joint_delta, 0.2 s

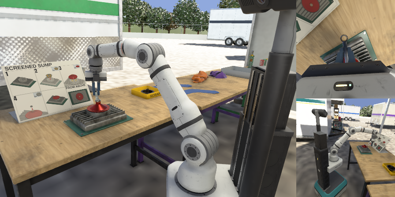R joints 36 34 65 1 80 32, 575 -367 119, 3 1 -100, -93 -36 -3, 12. Torso joints 302. Base. Camera 213 685 461, 7 -94 -32, -100 -8 3

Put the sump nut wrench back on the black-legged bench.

R508493511487512514488
